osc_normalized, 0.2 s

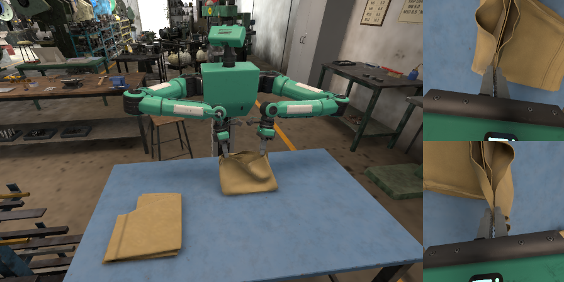R 501 -85 965, 30 15 -94, 95 1 30, 5. L 504 92 968, 30 -15 -94, -95 0 -31, 3. Base. Camera 1305 -236 1564, -84 8 -54, 11 99 -1

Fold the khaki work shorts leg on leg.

[-0.052, 0.002, -0.038, 0.004, -0.035, 0.001, 0.88, -0.052, 0.000, -0.037, -0.006, -0.038, 0.000, 1.00, 0.000, 0.000, 0.000]
